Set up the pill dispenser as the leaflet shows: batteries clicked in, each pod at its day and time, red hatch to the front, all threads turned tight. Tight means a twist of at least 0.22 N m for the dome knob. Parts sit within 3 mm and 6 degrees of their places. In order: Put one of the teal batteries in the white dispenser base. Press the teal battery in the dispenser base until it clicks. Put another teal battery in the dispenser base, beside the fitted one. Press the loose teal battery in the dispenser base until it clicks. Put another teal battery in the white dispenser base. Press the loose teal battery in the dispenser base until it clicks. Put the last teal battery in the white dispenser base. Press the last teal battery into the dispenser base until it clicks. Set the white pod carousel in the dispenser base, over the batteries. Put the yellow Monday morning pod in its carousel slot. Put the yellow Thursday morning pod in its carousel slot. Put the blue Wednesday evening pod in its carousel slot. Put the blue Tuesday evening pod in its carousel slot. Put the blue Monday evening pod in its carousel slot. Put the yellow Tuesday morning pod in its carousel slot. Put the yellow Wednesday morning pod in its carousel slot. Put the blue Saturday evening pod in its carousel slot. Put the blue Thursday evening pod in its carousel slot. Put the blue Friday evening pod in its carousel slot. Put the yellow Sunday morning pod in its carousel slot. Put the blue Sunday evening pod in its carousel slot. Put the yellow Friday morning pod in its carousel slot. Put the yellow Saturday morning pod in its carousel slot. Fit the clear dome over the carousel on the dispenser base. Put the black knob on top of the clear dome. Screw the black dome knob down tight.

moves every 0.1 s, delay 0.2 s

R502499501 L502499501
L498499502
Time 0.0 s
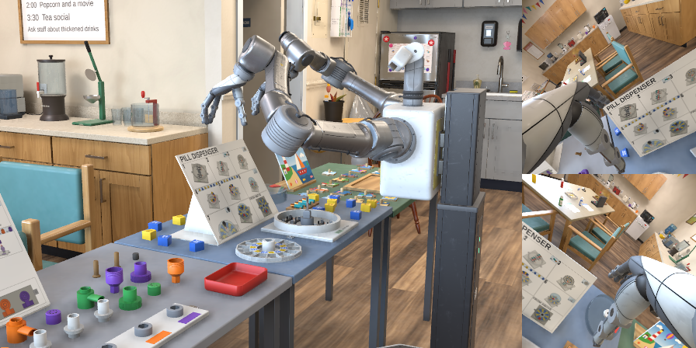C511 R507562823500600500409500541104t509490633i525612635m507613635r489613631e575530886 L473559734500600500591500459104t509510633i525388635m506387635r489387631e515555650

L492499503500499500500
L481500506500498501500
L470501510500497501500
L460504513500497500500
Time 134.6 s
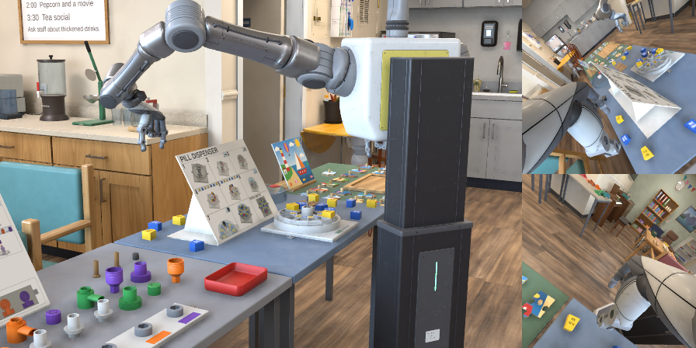C511 R608602837500600500592500460035t513515634i516586635m507547580r489543571e658517841 L414581738501600500441500419036t513486634i516414636m507453580r489457572e451491665

L500554498
L501556498e488522525
L501558498
L501556499
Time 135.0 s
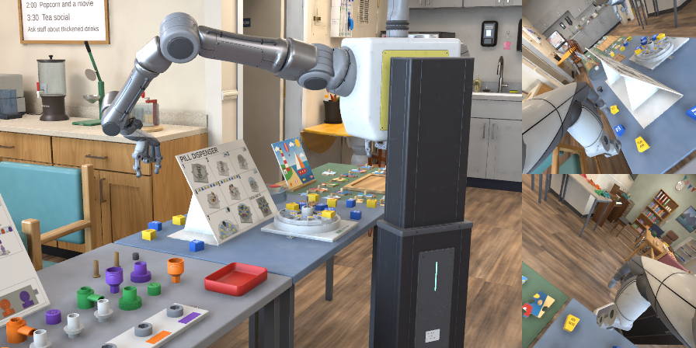C511 R609602837500600500592500460035t513515634i516586635m507547580r489543571e658517841 L412602738501600500442501418036t513486634i516414636m507453580r489457572e446499673

L501554498
L501548499
L501542498
L502533498
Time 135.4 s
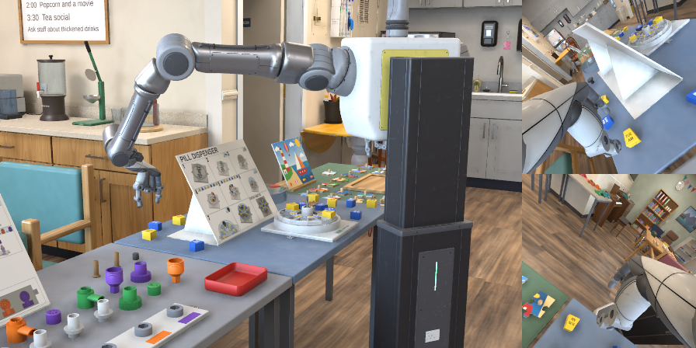C511 R608602837500600500592500460035t513515634i516586635m507547580r489543571e658516841 L412628738501600500442501418036t513486634i516414636m507453580r489457572e442514685

L502522499
L501512499
hold
hold
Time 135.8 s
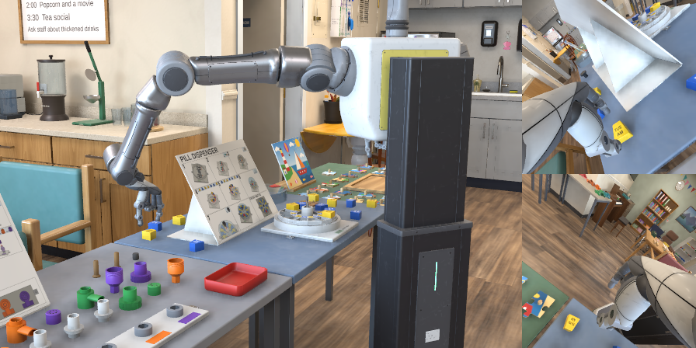C511 R608602837500600500592500460035t513515634i516586635m507547580r489543571e658516841 L412638738500600500443500418036t513486634i516414636m507453580r489457572e441522687

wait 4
L502499500
L502498501
hold
hold
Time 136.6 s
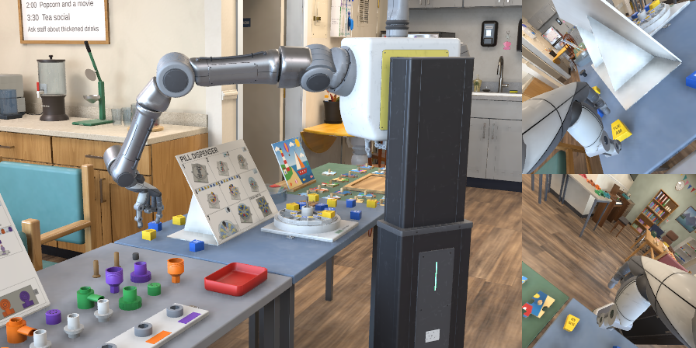C511 R608602837500600500592500460035t513515634i516586635m507547580r489543571e658516841 L412639738499600500443500418036t513486634i516414636m507453580r489457572e441523688

hold
L501505500500499500500t500498500i500504500
L502511500t501494500i500507500
L502514500500499499500t501491500i500510500
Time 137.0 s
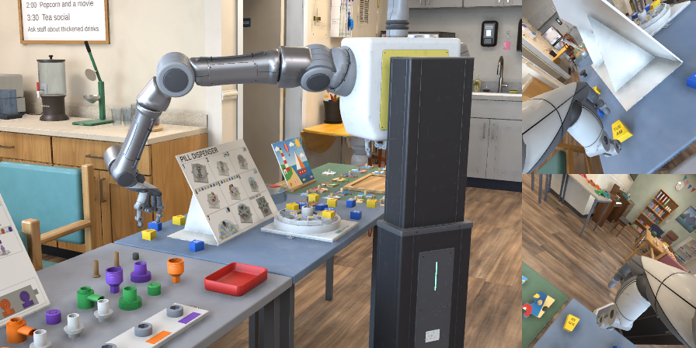C511 R608602837500600500592500460035t513515634i516586635m507547580r489543571e658516841 L412639738499600500443500418036t513485634i516414636m507453580r489457572e441523688

L501513499t502490500i500511500
L501510500t501491500i500506500
L502505500t501492500i500506499
L502502500t500499500i501506499r500500499
